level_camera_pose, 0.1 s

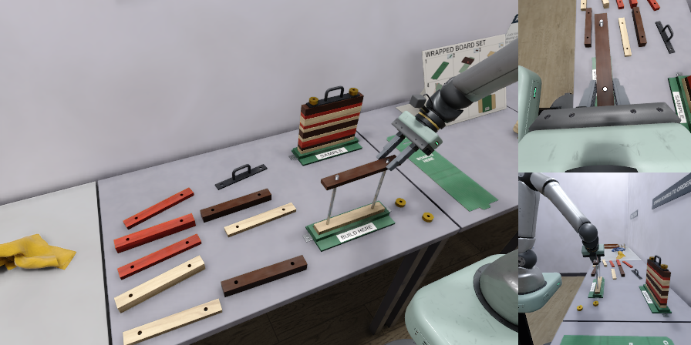R 320 559 649, -64 73 -24, -39 -4 92, 29. Camera 777, 0 68 74, 100 1 0
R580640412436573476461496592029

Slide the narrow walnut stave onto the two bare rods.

R580641412436573475461497592000
